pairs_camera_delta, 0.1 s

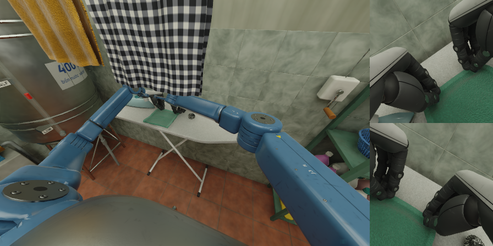R -70 -91 954, -12 60 79, 31 -74 60, 0, tips 21 60 176, 30 75 179, 6 75 177, -17 71 173, -39 74 155. L -184 -120 987, 24 71 66, -56 66 -51, 0, tips 21 -60 177, 31 -74 179, 6 -73 177, -18 -71 173, -39 -74 155. Camera 1460, 0 -76 -66

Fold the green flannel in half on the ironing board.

R: position x=-2 y=+5 z=-2 rotation rx=+0.0 ry=+0.1 rz=+0.0 thumb thumb_x=+2 thumb_y=+10 thumb_z=-3 index index_x=-1 index_y=-6 index_z=-2 middle middle_x=+0 middle_y=-2 middle_z=-1 ring ring_x=+0 ring_y=-1 ring_z=+0 little little_x=+0 little_y=-1 little_z=+0 | L: position x=-1 y=+6 z=-2 rotation rx=-0.3 ry=+0.0 rz=+0.1 thumb thumb_x=+2 thumb_y=-10 thumb_z=-3 index index_x=-1 index_y=+8 index_z=-3 middle middle_x=+0 middle_y=+1 middle_z=+0 ring ring_x=+0 ring_y=+1 ring_z=+0 little little_x=+0 little_y=+1 little_z=+0
